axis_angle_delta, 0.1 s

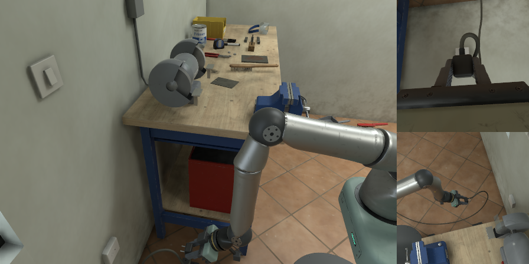R 607 115 580, 72 -1 -70, 1 100 -1, 35. Base. Camera 466 617 1460, 18 -80 -57, -98 -21 0

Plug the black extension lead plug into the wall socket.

position: 0.0 0.0 0.0; rotation: 0.53 -0.85 -0.05 0.2; gripper: 2.5
base: 1.9 0.0 0.0
